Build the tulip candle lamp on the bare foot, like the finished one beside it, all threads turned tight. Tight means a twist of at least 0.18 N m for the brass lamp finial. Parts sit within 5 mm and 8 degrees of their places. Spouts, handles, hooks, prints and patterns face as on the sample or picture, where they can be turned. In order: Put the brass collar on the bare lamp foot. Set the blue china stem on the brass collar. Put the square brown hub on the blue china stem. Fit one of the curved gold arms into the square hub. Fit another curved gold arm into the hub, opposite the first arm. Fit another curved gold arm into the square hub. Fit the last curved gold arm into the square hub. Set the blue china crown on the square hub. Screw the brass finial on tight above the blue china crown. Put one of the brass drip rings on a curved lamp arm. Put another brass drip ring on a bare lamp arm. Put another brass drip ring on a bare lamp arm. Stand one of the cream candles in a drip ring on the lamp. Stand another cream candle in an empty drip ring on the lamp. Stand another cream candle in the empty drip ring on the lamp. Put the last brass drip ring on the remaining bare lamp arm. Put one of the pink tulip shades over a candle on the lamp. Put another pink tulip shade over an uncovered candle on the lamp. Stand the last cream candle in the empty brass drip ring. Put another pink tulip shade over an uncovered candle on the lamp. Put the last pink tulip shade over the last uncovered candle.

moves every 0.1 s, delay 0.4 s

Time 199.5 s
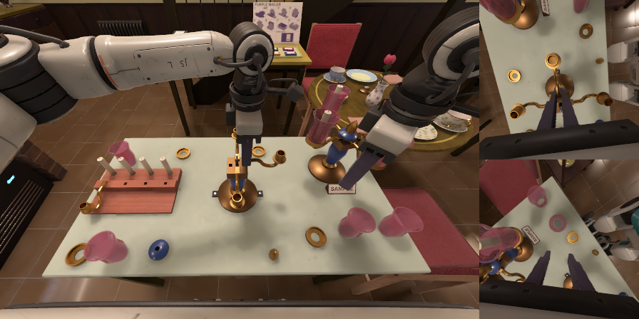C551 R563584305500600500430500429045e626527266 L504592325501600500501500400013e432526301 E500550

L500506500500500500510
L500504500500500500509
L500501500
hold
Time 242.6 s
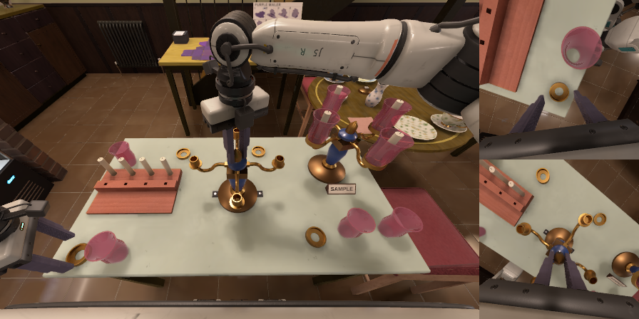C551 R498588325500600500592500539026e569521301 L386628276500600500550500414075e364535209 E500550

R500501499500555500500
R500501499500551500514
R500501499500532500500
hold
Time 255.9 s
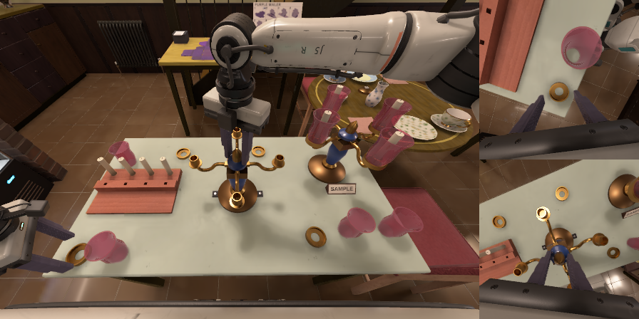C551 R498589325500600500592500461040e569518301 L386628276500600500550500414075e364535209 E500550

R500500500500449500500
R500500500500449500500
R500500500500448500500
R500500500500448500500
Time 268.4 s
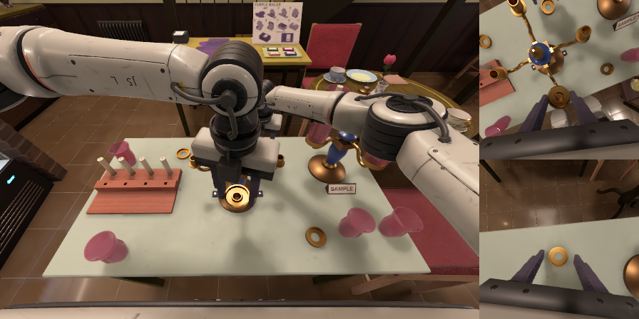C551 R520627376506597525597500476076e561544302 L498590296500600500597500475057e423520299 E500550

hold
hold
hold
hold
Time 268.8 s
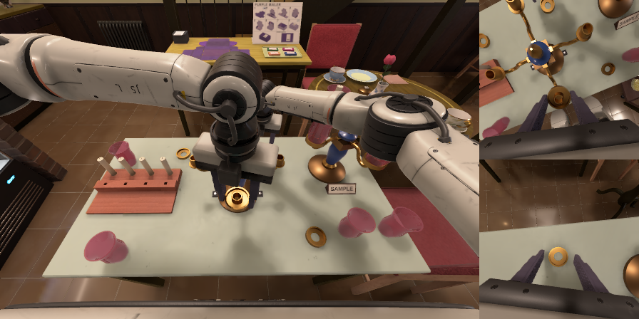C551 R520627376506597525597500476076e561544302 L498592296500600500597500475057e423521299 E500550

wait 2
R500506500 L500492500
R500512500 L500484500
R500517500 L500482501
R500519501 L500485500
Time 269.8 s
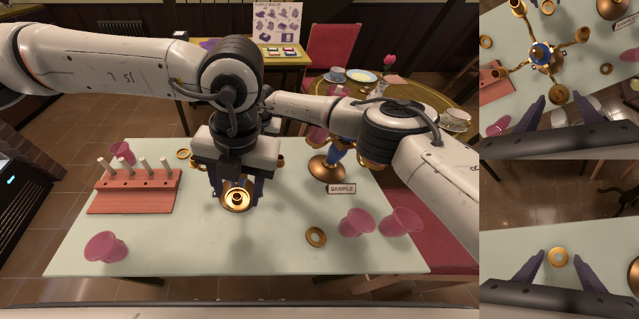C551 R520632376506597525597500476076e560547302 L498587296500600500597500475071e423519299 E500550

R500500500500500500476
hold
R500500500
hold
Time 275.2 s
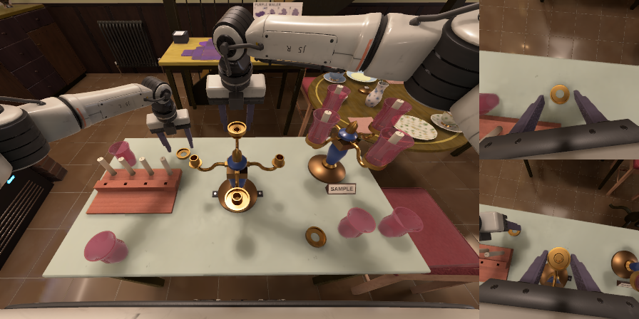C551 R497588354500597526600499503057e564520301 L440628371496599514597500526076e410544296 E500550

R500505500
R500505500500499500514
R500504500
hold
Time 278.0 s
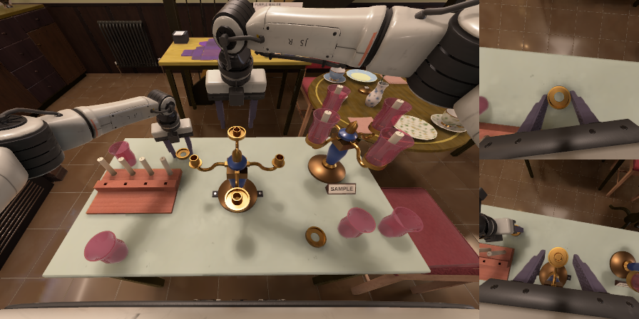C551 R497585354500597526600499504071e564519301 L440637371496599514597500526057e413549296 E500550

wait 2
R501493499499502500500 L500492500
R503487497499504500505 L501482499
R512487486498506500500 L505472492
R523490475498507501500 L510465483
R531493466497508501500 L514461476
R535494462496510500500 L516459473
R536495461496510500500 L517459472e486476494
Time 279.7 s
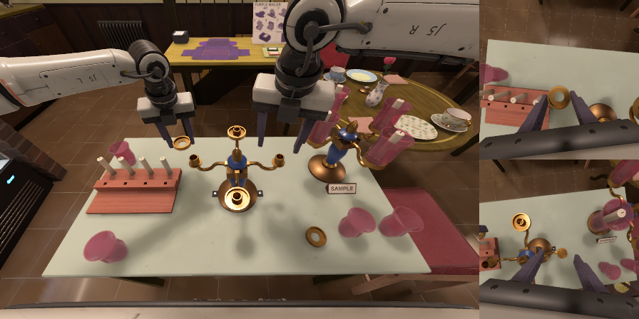C551 R526578324504599516596500472076e595513291 L453599350496599515597500526057e399528291 E500550

R523538473496510501500 L518484471
R521541475496510501500 L516498474
R519543477497510502500 L513509479499500499500
R519544479497510502500e519519482 L508513487
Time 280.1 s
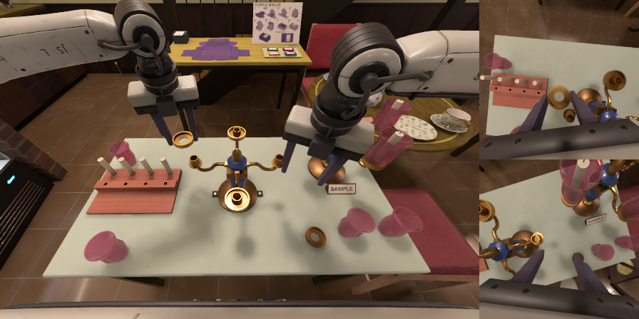C551 R539589308504599510590501456076e609518283 L461583337496599515597500526057e399520289 E500550

R519543479497510502500 L503511495
R516539480498509501500 L501507499
R513533484498507501500
R508524491499505501500 L500501500
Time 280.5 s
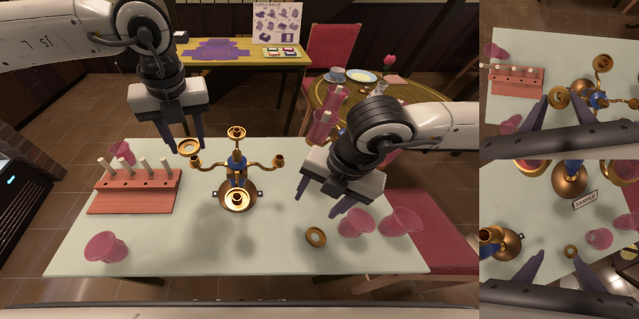C551 R549607297503600505582500443076e619528276 L468581325496599514597500526057e400518289 E500550

R504515496499503501500
R501508499
hold
hold
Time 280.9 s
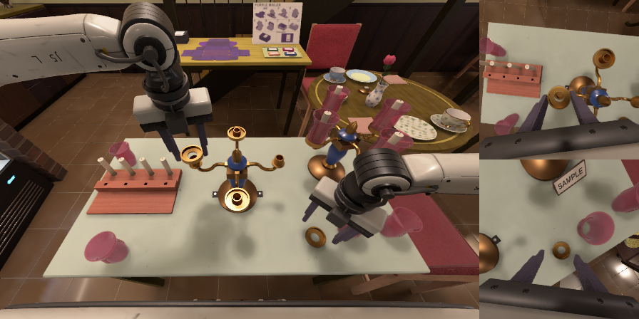C551 R556624289501600500573500432076e624536269 L469585324497599514597500526057e400520290 E500550

hold
L500501501
L500503501
L501505500
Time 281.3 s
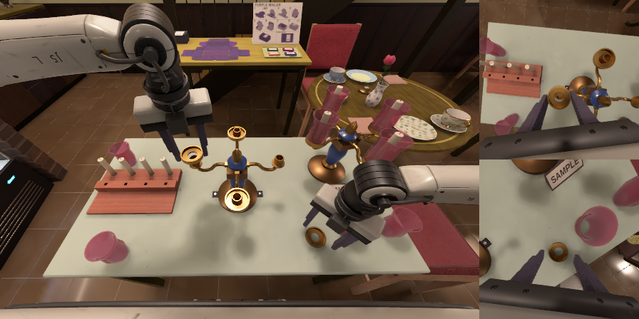C551 R557629288500600500572500430076e625538268 L469585324497599514597500526057e400520290 E500550

L501506500
L500506500
L500506500
L500506500501500500500
L500505500
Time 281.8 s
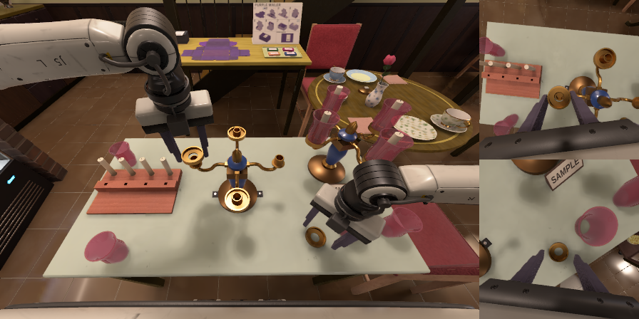C551 R557629288500600500572500430076e625538268 L469586324497599514597500526057e400520290 E500550

L500505500
L500505500
L500506500
L500506500
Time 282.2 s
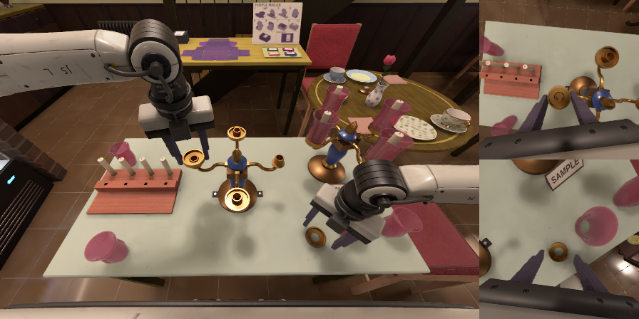C551 R557629288500600500572500430076e625538268 L469589324497599514597500526057e400522290 E500550

L500506500500500500514
hold
L500501500
hold
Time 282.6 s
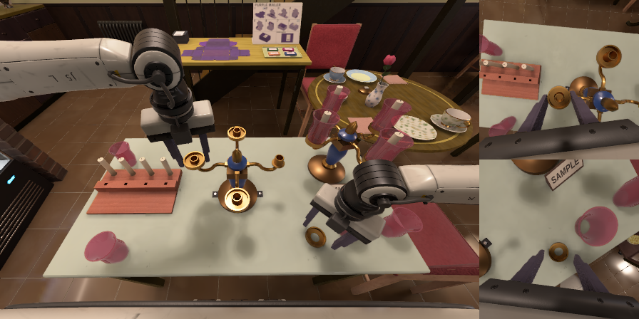C551 R557629288500600500572500430076e625538268 L469592324497599514597500526057e400523290 E500550

hold
hold
hold
hold
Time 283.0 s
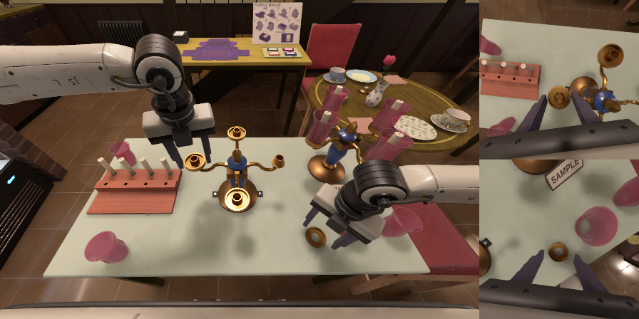C551 R557629288500600500572500430076e625538268 L469593324497599514597500526071e400523290 E500550

L500491500
L499481500499499500500
L494471501499498500500
L488468503498497500461
L477478506497495500500
L468493509497494499500
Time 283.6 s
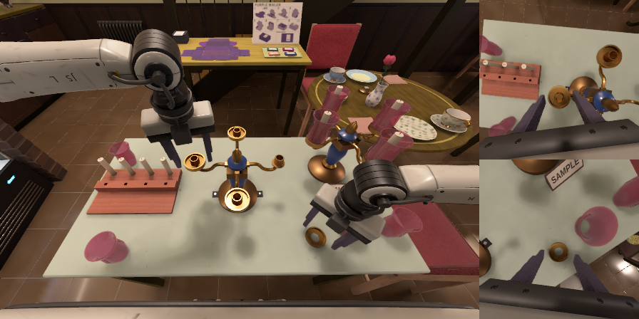C551 R557629288500600500572500430076e625538268 L469590324497599514597499526071e400523290 E500550

L459506511497494499500
L453513512497495499500
L451517513498496500500
L451519513499497500500e478510481
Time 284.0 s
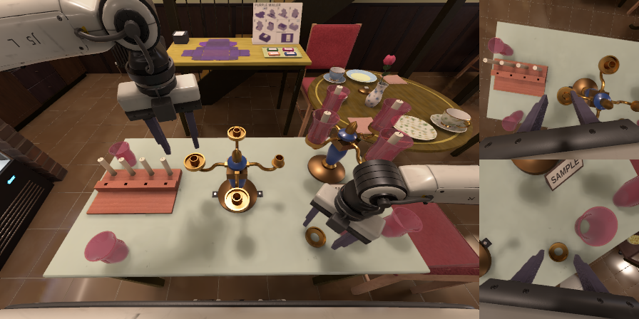C551 R557629288500600500572500430076e625538268 L462580326496599511595500532048e397519288 E500550

L452520513499497500500e481509482
L452519513498496499500e484510484
L453520513498496499500e487509486
L453521513498496500500
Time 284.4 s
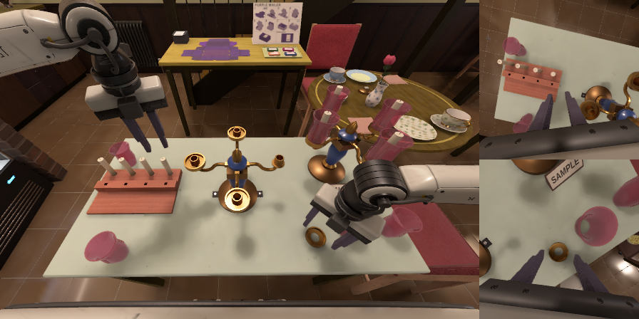C551 R557629288500600500572500430076e625538268 L441585331497600507592500538032e387523280 E500550

L453520513498495500500
L455519512498495499500
L462517510499496499500
L471514508500497500500
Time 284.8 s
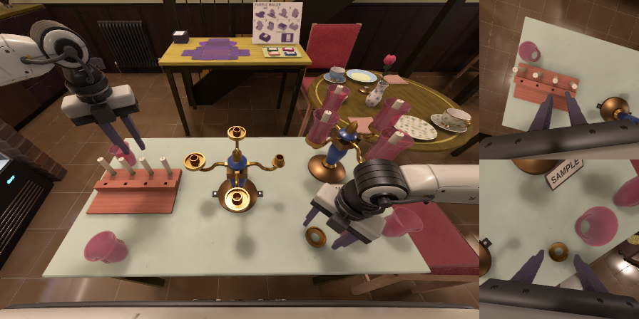C551 R557628288500600500572500430076e625537268 L421594337499600503590500543032e379527273 E500550

L484512505500498501500
L494511502
L499507501500500500500
L500503500
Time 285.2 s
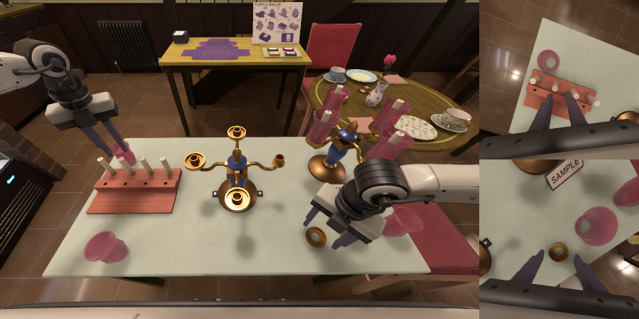C551 R557628288500600500572500430076e625538268 L403602342500600500587500549032e377531271 E500550

hold
hold
hold
L500509500
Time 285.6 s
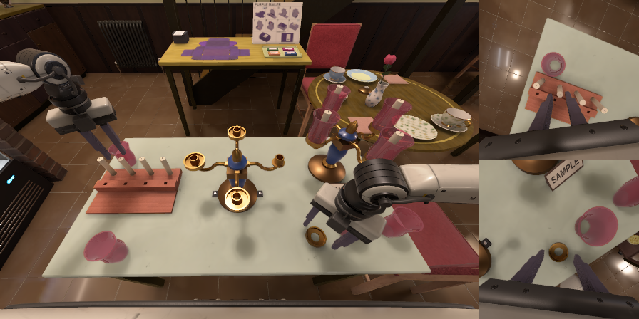C551 R557628288500600500572500430076e625538268 L399606342500600500587500550032e377533271 E500550

L501519500
L501527500
L500529500
L500523500
L500515500
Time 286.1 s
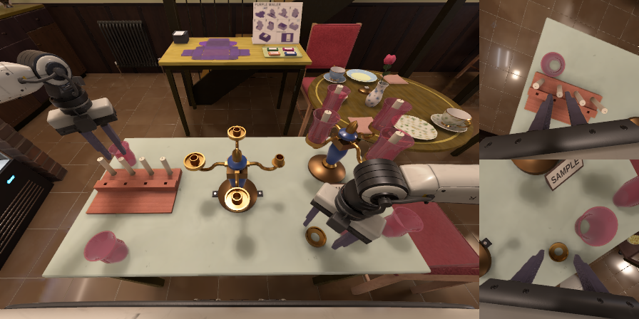C551 R557628288500600500572500430076e625538268 L400607342500600500587500550032e377533271 E500550

L500507500
hold
hold
L500500500500500500468
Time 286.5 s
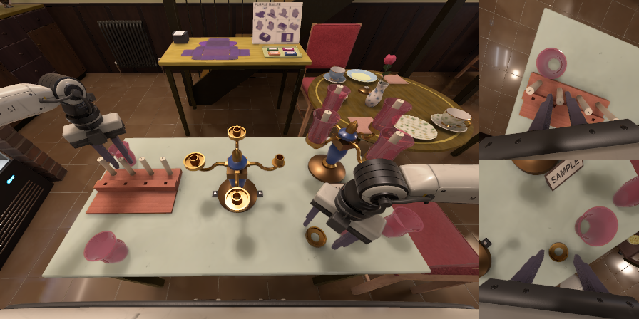C551 R557628288500600500572500430076e625538268 L400618342500600500586500550032e378537272 E500550

hold
hold
hold
hold
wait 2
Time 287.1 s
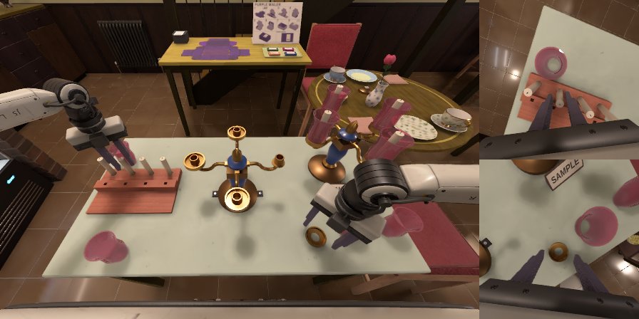C551 R557628288500600500572500430076e625538268 L400620342500600500587500550032e378538272 E500550

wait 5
L500491500
L501481500
L502469499
L505461498
L511454498e500482499
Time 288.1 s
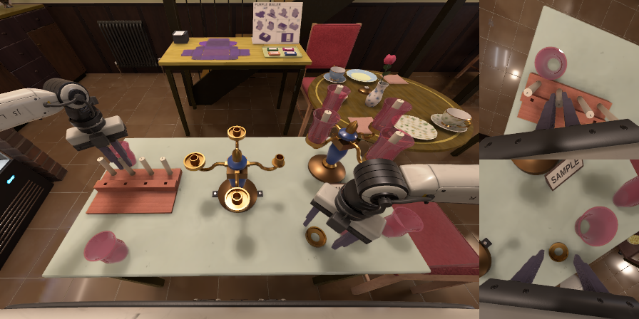C551 R557628288500600500572500430076e625538268 L400620342500600500587500550016e378538272 E500550

L517451495e502479501
L525454493
L532459491
L539465490
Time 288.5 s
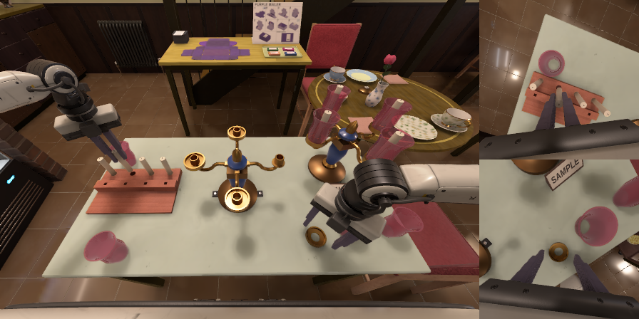C551 R557628288500600500572500430076e625538268 L401608342500600501587500550016e377534271 E500550

L544470488
L546475487
L547477487
L548480487
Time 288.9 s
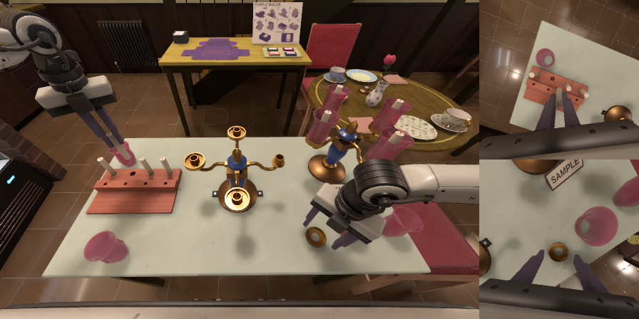C551 R557628288500600500572500430076e625538268 L409590340500600501587500550016e378526272 E500550

L549481487
L550481487e523484516
L550482487e526482516
L548483487
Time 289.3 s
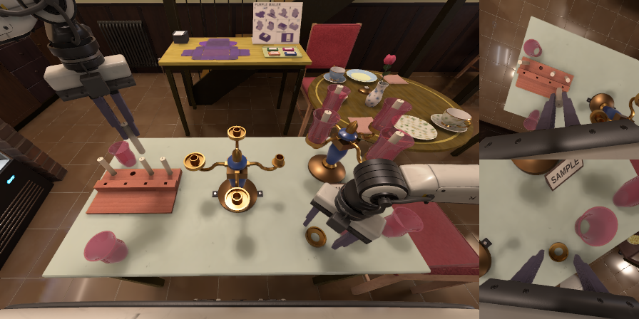C551 R557628288500600500572500430076e625538268 L431576334500600500587500550016e384521277 E500550

L544485488
L534493491
L523503494
L512510497
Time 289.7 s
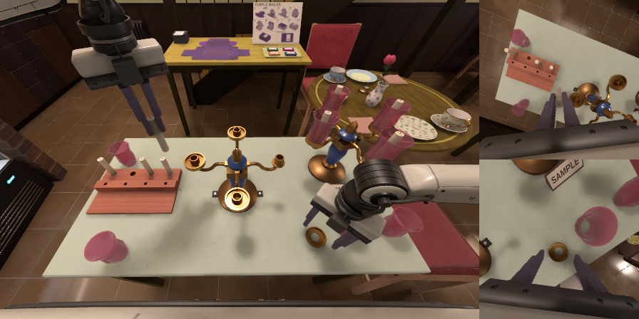C551 R557628288500600500572500430076e625538268 L453568328499600500587500550016e394514284 E500550

L503513499
L499509500
L499503501
hold
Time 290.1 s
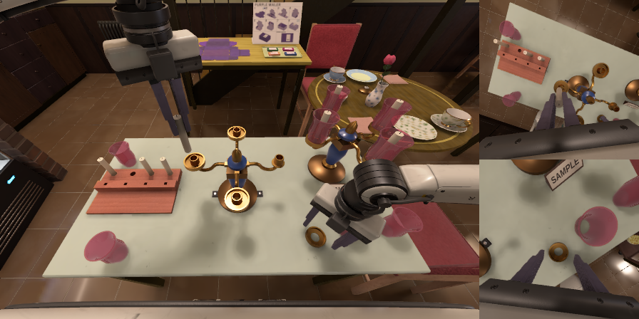C551 R557628288500600500572500430076e625538268 L468565324500600500587500550016e403511289 E500550

L500500500
hold
L500500500
L500501500
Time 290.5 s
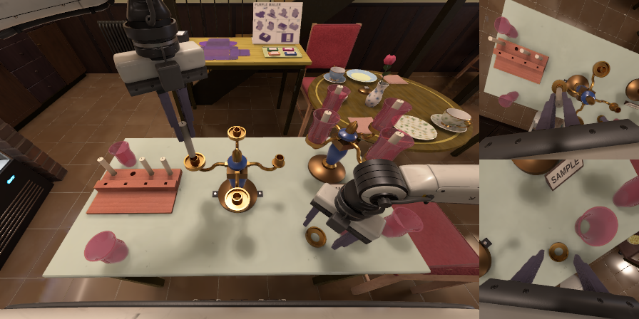C551 R557628288500600500572500430076e625538268 L469568324500600500587500550016e403513289 E500550

L500504501
L500507501
L500507501
L500507500
L500507500
L500507500
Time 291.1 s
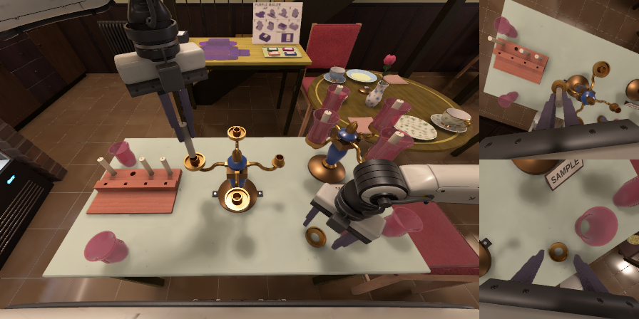C551 R557628288500600500572500430076e625538268 L469569324500600500587500550016e403513290 E500550

L500508500
L500508500
hold
hold
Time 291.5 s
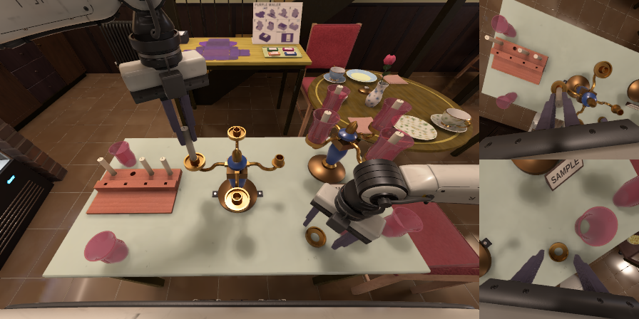C551 R557628288500600500572500430076e625538268 L469572324500600500587500550016e403515290 E500550

hold
L500506500
L500509500
L500510499
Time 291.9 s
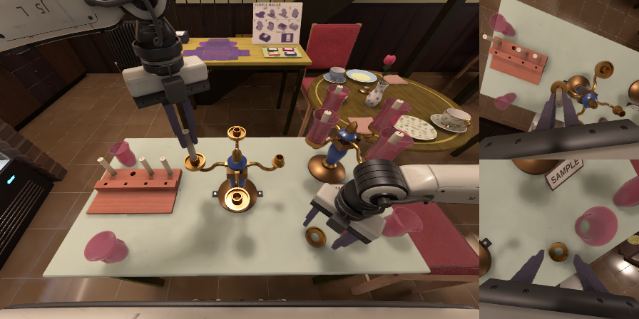C551 R557628288500600500572500430076e625538268 L469574324500600500587500550016e402515290 E500550

L500509499
hold
hold
L500502500499500500515
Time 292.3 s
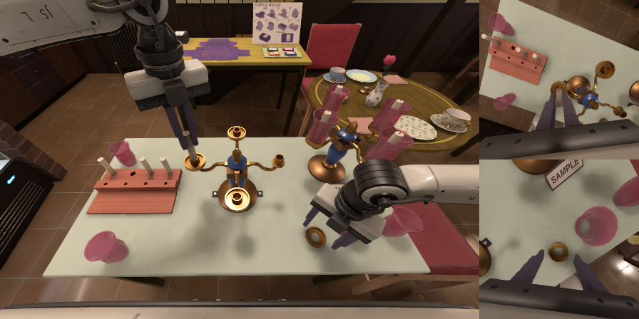C551 R557628288500600500572500430076e625538268 L469576324500600500587500550016e402516290 E500550

L499500500
hold
hold
hold
hold
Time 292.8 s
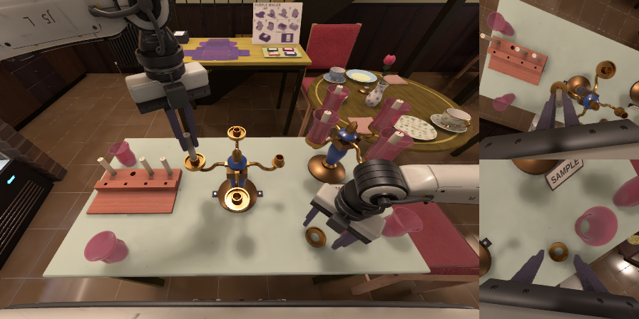C551 R557628288500600500572500430076e625538268 L469577324500600500587500550016e402517290 E500550

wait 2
L501491500
L500480500
L496468501
L492461503
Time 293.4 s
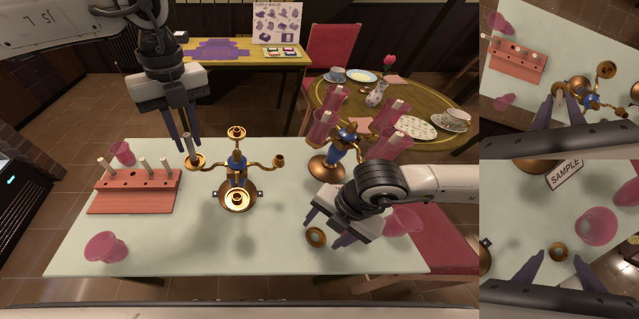C551 R557628288500600500572500430076e625538268 L469577324500600500587500550031e402517290 E500550

L485468506
L479482508
L470502511
L463519513
